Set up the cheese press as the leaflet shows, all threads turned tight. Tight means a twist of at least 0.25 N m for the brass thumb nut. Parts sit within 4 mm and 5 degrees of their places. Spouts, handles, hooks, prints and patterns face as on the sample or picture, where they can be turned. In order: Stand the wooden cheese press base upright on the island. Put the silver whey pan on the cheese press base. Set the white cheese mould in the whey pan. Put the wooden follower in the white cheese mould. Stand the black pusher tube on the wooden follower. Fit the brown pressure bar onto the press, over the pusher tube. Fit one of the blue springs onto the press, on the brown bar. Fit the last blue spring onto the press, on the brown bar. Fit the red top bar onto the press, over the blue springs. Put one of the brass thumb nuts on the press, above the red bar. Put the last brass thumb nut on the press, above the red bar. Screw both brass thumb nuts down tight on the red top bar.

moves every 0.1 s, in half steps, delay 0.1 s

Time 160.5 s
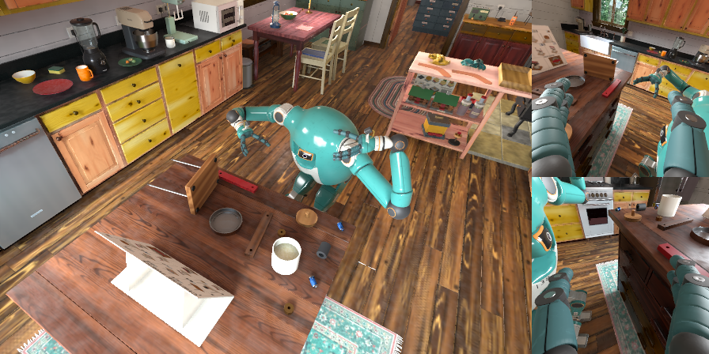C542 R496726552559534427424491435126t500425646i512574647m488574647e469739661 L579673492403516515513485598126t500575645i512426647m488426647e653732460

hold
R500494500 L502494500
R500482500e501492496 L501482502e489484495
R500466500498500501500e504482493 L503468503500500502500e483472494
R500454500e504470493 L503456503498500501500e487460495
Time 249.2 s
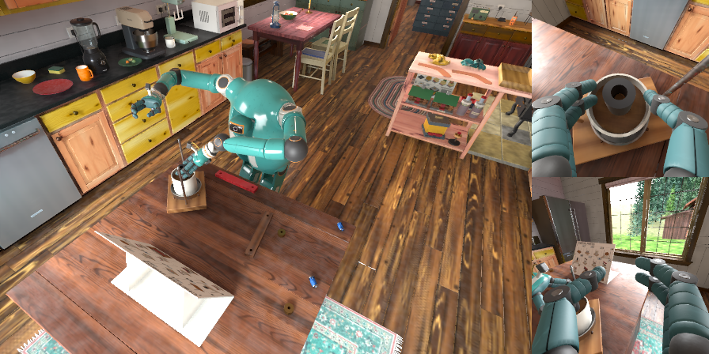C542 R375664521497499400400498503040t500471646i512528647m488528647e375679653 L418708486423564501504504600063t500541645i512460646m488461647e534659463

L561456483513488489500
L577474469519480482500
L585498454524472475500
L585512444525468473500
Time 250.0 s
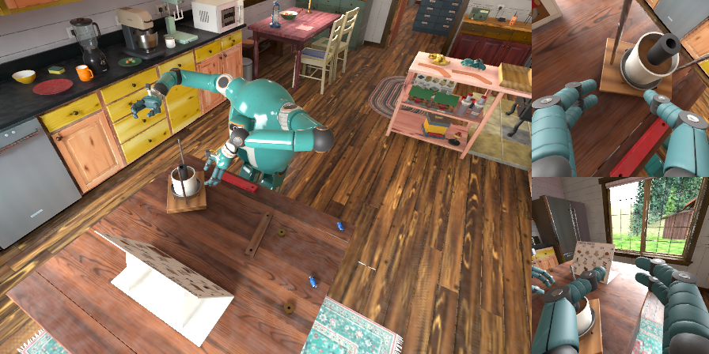C542 R375664521497499400400498503040t500471646i512528647m488528647e375679653 L450705470444583497469482593063t500541645i512460646m488461647e558651468

L583520441514464476500
L584522439514464475500
L584522439512462474500
L583522441510460476500
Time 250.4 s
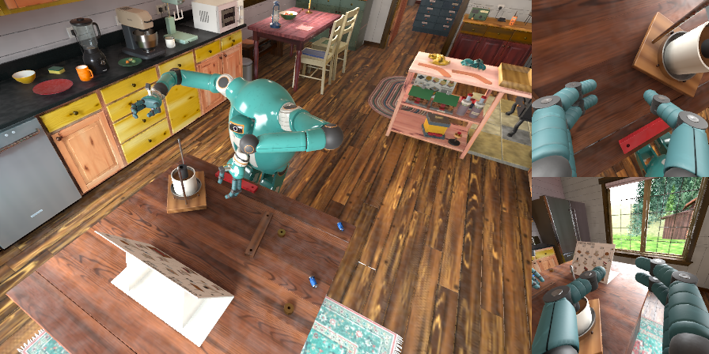C542 R375664521497499400400498503040t500471646i512528647m488528647e375679653 L469709457461592494441480579063t500541645i512460646m488461647e566651472

L583522441507460477500
L583522441507460477500
L582524441505462477500
L574524447503464478500
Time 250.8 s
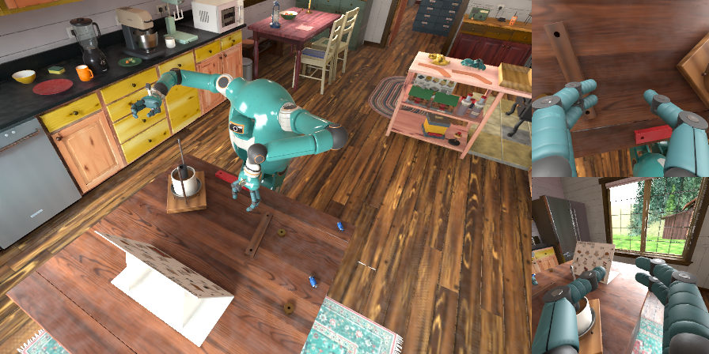C542 R375664521497499400400498503040t500471646i512528647m488528647e375679653 L488714444480598492418488556063t500541645i512460646m488461647e571652473

L561524457500468482500e500498500
L539526472499478487500
L520524486499490494500
L507514496
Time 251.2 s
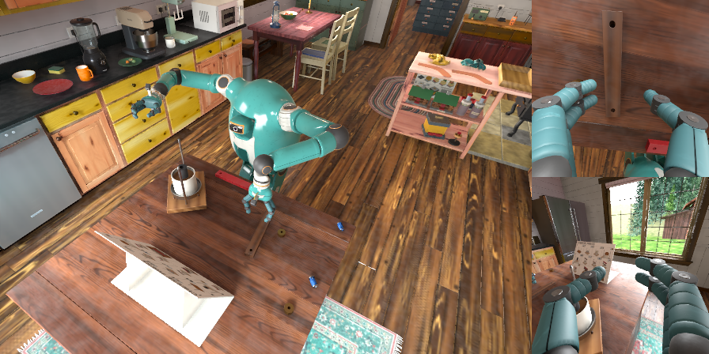C542 R375664521497499400400498503040t500471646i512528647m488528647e375679653 L502720434496599490406499535063t500541645i512460646m488461647e571652473

L500506498
hold
hold
hold
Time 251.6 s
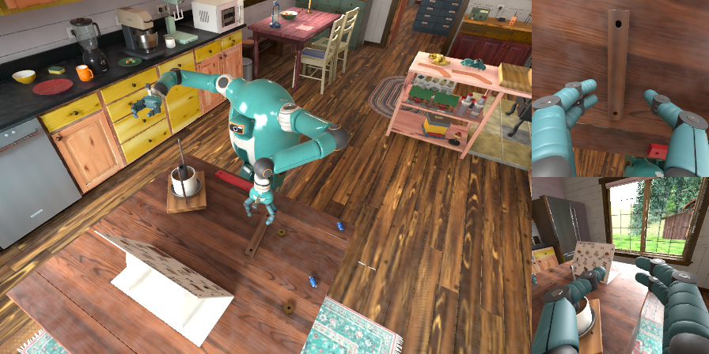C542 R375664521497499400400498503040t500471646i512528647m488528647e375679653 L503722433496599490406500534063t500541645i512460646m488461647e571652473

hold
L500500502
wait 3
L502510499t500495500i500505500m500505500
L503524495
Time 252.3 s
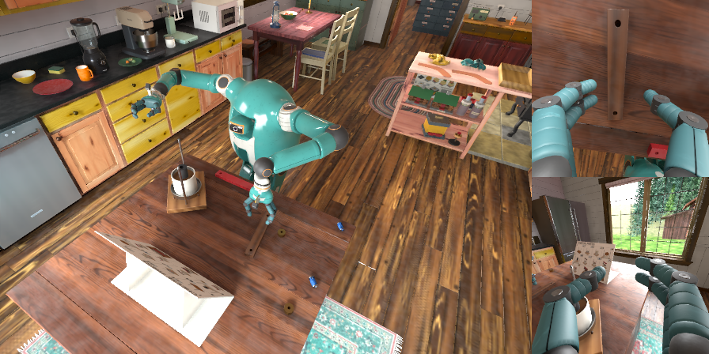C542 R375664521497499400400498503040t500471646i512528647m488528647e375679653 L503722434496599490406500535063t500541645i512460646m488461647e571652473

L506540491t500495500i500505500m500505500
L505550489500498500500t500496500
L504552491t500489498i500508499m500508499
L501548494t500496500i500503500m500503500
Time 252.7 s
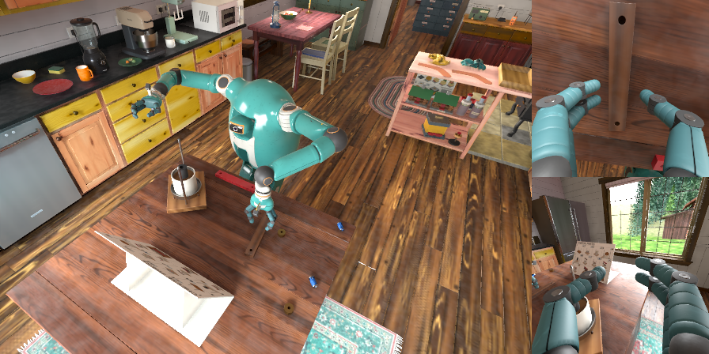C542 R375664521497499400400498503040t500471646i512528647m488528647e375679653 L504731432497600491406500534052t500535645i512466647m488466647e570654472

L500542498t500502500i500499500m500499500
L500536498t500505501
L500528498t500504501i500498500
L500520500
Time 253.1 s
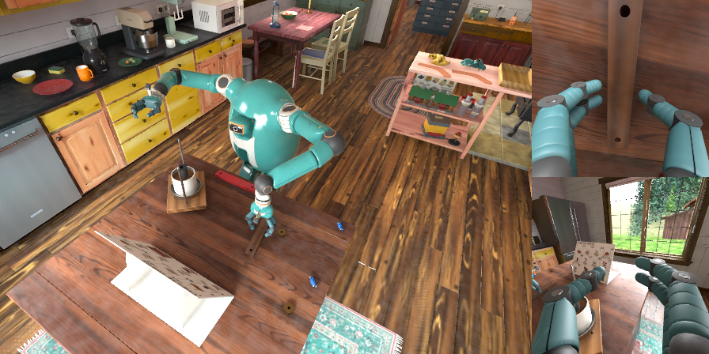C542 R375664521497499400400498503040t500471646i512528647m488528647e375679653 L504740431497600491406500534050t500534645i512467646m488467646e569657471

L500512500
hold
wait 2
Lt500495500i500505500m500505500
hold
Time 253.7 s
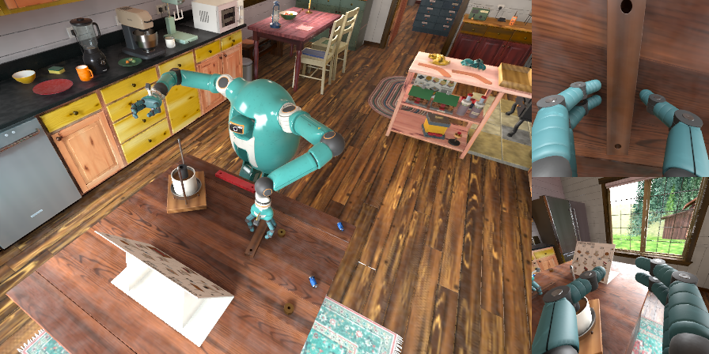C542 R375664521497499400400498503040t500471646i512528647m488528647e375679653 L504742431497599491406500534051t500535646i512467646m488466646e568658470

Lt500495500
Lt500495500i500505500m500505500
Lt500494500i500505500m500505500
Lt500494500m500505500
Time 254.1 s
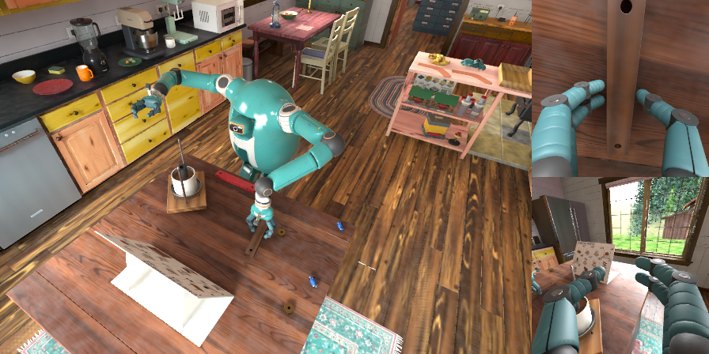C542 R375664521497499400400498503040t500471646i512528647m488528647e375679653 L504742431497599491406500534041t500529646i512472646m488471646e568658470

Lt500494500i500504500m500505500
Lt500494498i500504499m500504499
Lt500481493i500514496m500514496
L500500500t500469485i500524491m500523491
Lt500466483i500527490m500527490
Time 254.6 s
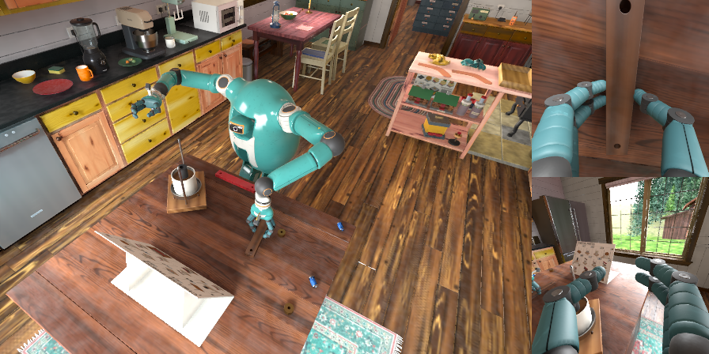C542 R375664521497499400400498503040t500471646i512528647m488528647e375679653 L504742431497599491406500534033t500525646i512475646m488475647e568658470

Li500528489m500528489
hold
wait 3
L500490500
L500476502
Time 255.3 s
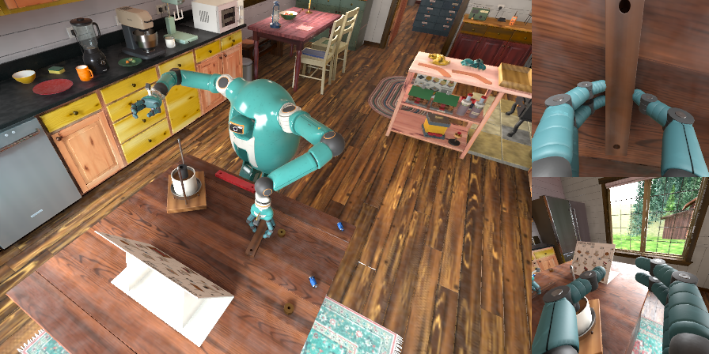C542 R375664521497499400400498503040t500471646i512528647m488528647e375679653 L504742431497599491406500534031t500523645i512475646m488475646e568658470

R500500500 L492456506500498500500
L478436515500494500500
L460426530500490500500
L445430543500486498500e472474496
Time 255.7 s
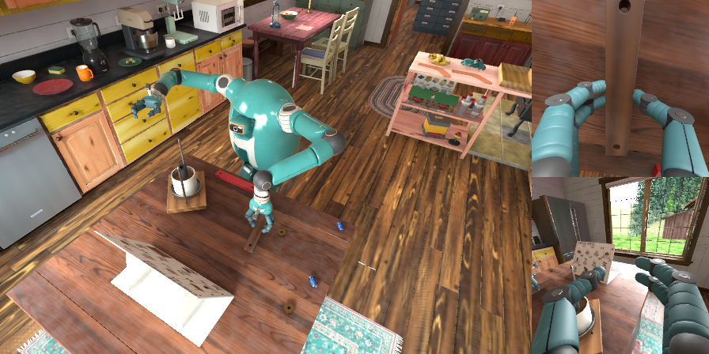C542 R375664521497499400400498503040t500471646i512528647m488528647e375679653 L502733433497599490405500532031t500523645i512475646m488475646e569656471

L433436550500486498500
L428442553500486500500
L428448555502484500500
L428444555502484500500
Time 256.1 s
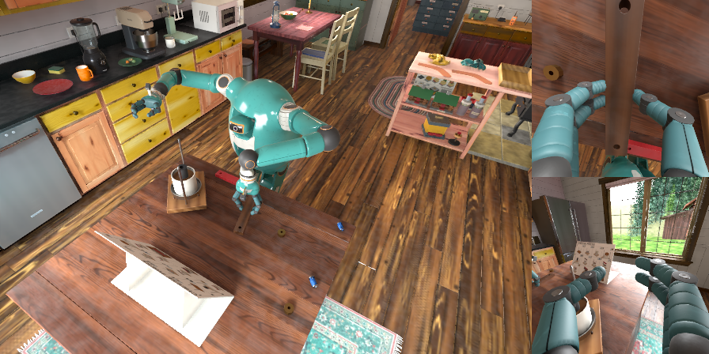C542 R375664521497499400400498503040t500471646i512528647m488528647e375679653 L486717445498599490402500520031t500523645i512475646m488475646e558650469

L428444555500486500500
L428444555500486500500
L428444555502484500500e428470500
L428444555500484500500
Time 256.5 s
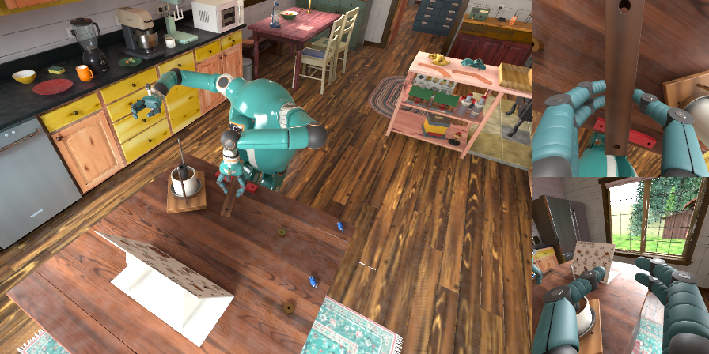C542 R375664521497499400400498503040t500471646i512528647m488528647e375679653 L472707455499599490401500510031t500523645i512475646m488475646e548647468

L430446554500486500500
L430446555500486500500
L428444555500486500500
L428444555500486500500
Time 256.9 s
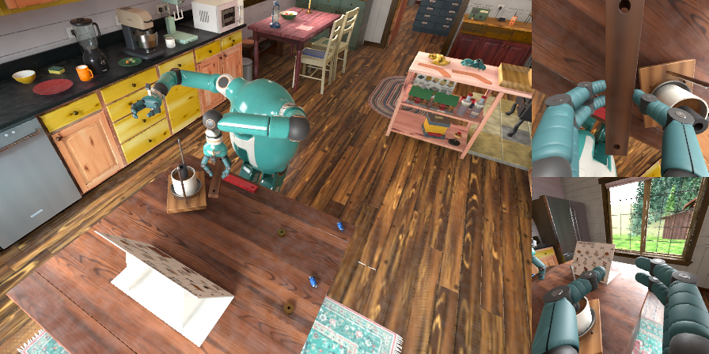C542 R375664521497499400400498503040t500471646i512528647m488528647e375679653 L457694467500599490400500498031t500523645i512475646m488475646e531640469

L426446555500484500500e420466533
L428446553500484500500
L430446552500486500500
L435450549500488500500
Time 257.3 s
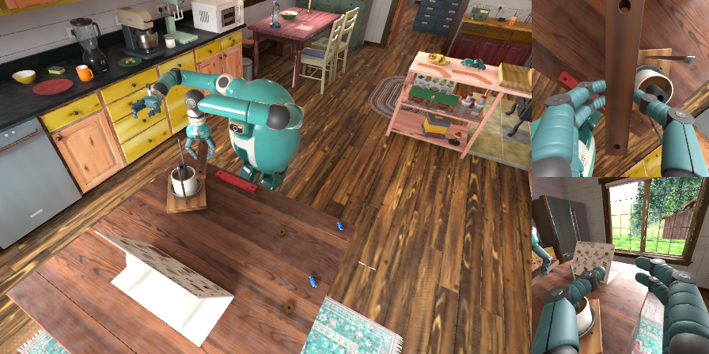C542 R375664521497499400400498503040t500471646i512528647m488528647e375679653 L441682480502599490401501487031t500523645i512475646m488475646e513633476

L447458541500490502500
L463472528500492502500
L480484516
hold
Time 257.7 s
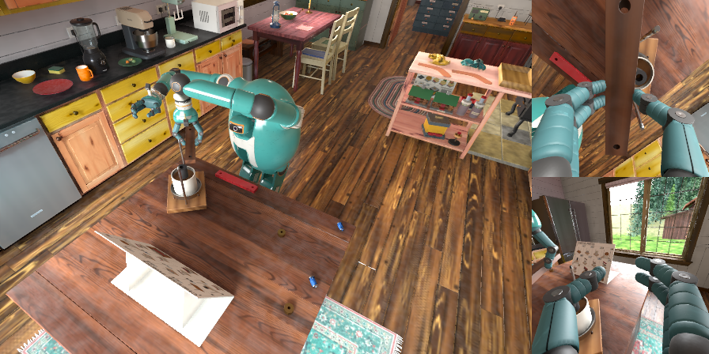C542 R375664521497499400400498503040t500471646i512528647m488528647e375679653 L429673488503599490402500479031t500523645i512475646m488475646e501629485

hold
L500500498
hold
L494500499
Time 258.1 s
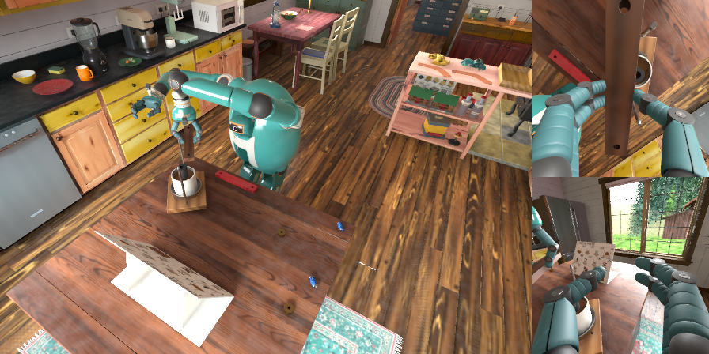C542 R375664521497499400400498503040t500471646i512528647m488528647e375679653 L428673489502599490402500478031t500523645i512475646m488475646e500629485

L484502496
L469506491
L454508487500498500500
L454514487
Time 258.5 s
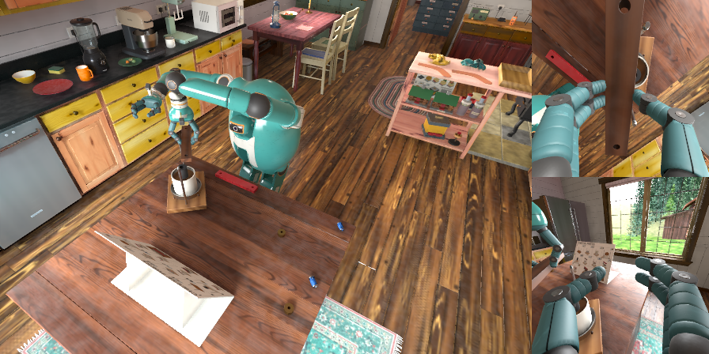C542 R375664521497499400400498503040t500471646i512528647m488528647e375679653 L425673488502599490402500478031t500523645i512475646m488475646e496630487

L463522489
L479526493
L492526498
L498518500t500468485
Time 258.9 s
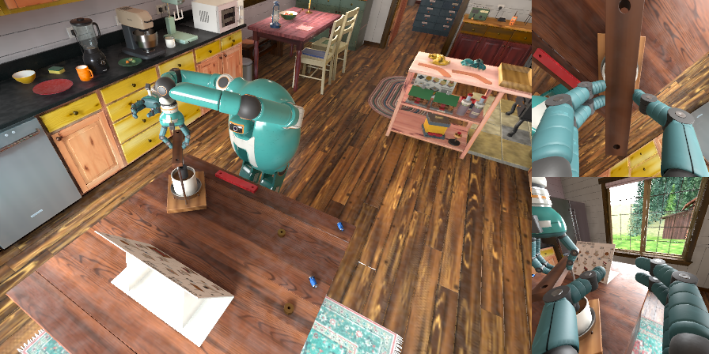C542 R375664521497499400400498503040t500471646i512528647m488528647e375679653 L417678486503599490403500478031t500523645i512475646m488475646e489634490

L500508500
hold
hold
hold
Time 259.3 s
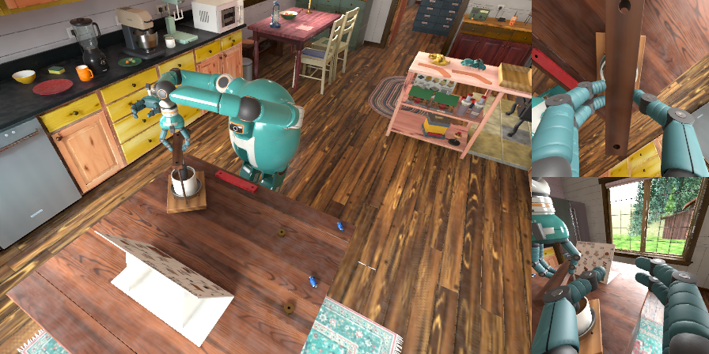C542 R375664521497499400400498503040t500471646i512528647m488528647e375679653 L416680486502599490403500478031t500523645i512475646m488475646e489635489

hold
L500500498
L499500498
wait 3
L500500500
L500504500
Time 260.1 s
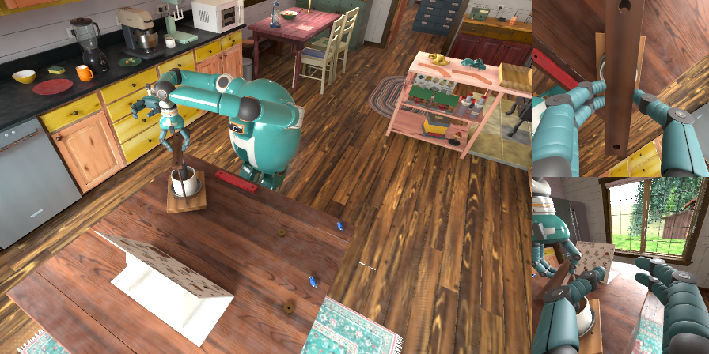C542 R375664521497499400400498503040t500471646i512528647m488528647e375679653 L416680486502599490403500477031t500523645i512475646m488475646e489635489

L500508500
L500510500
L500508500
L500498500
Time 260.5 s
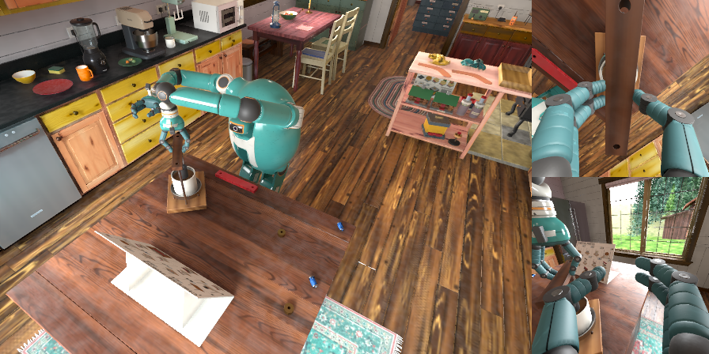C542 R375664521497499400400498503040t500471646i512528647m488528647e375679653 L416682486502599490403500478031t500523645i512475646m488475646e489636489

L500494500
L500496500
hold
hold
hold
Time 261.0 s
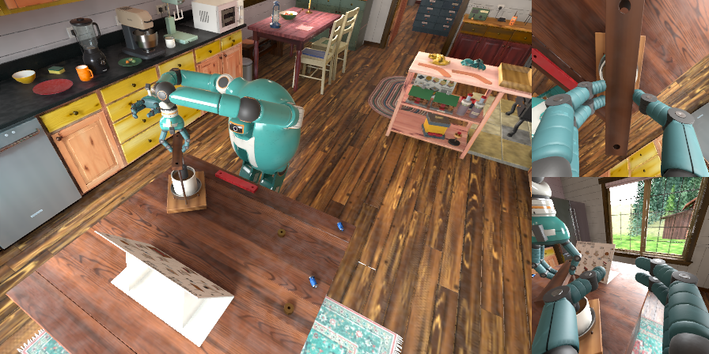C542 R375664521497499400400498503040t500471646i512528647m488528647e375679653 L416681486502599490403500478031t500523645i512475646m488475646e489635489

L502496500499500498500
L502498500
hold
L502500499
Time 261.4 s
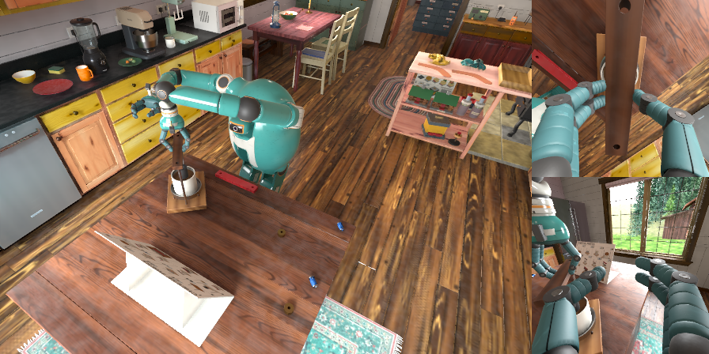C542 R375664521497499400400498503040t500471646i512528647m488528647e375679653 L417681486504599489403501478031t500523645i512475646m488475646e489635489

L504500499
L504500501
L501500504
L499498506
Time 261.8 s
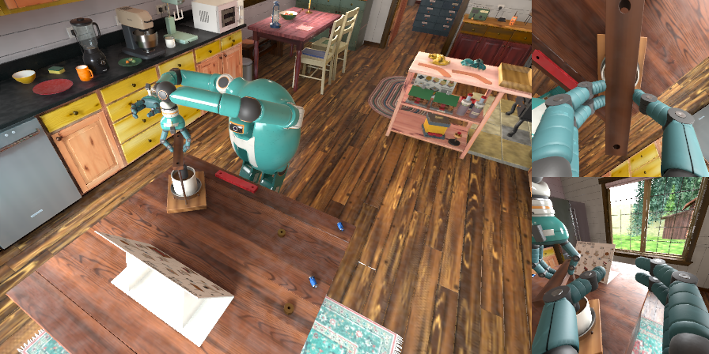C542 R375664521497499400400498503040t500471646i512528647m488528647e375679653 L417681486503599489403501477031t500523645i512475646m488475646e489635489

hold
L498500501
L496500499
hold
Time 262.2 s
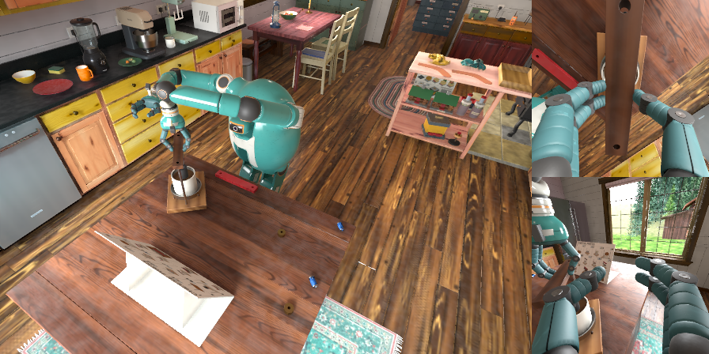C542 R375664521497499400400498503040t500471646i512528647m488528647e375679653 L417681486503599489403501478031t500523645i512475646m488475646e489635489

L499500498
L501500496
L502500499
hold
